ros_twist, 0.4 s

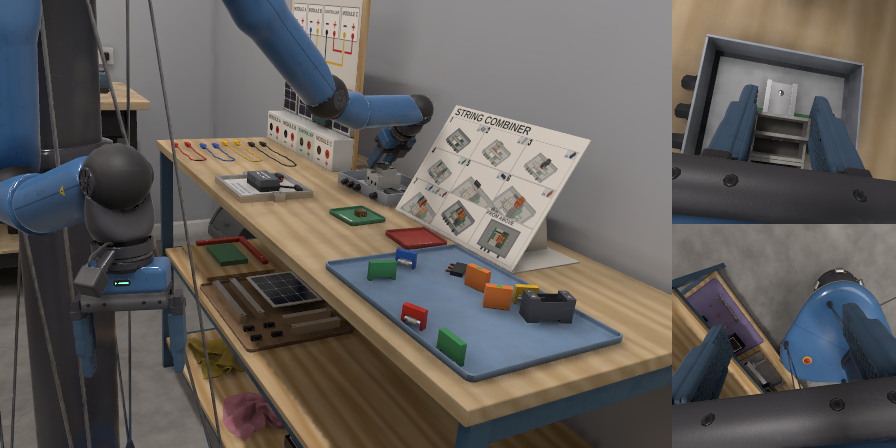R 359 -268 54, 11 -2 -99, -79 -61 -8, 94. L 115 835 76, -58 31 -76, 47 88 0, 44. Base. Camera 888 -737 472, -47 82 -32, 85 52 8

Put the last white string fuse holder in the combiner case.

right_twist: {linear: {x: 0.000, y: 0.000, z: 0.000}, angular: {x: 0.00, y: 0.00, z: 0.00}}
right_gripper: {position: 0.094}
left_twist: {linear: {x: -0.001, y: 0.000, z: -0.029}, angular: {x: -0.02, y: -0.01, z: -0.01}}
left_gripper: {position: 0.033}
cmd_vel: {linear: {x: 0.000, y: 0.000}, angular: {z: 0.000}}
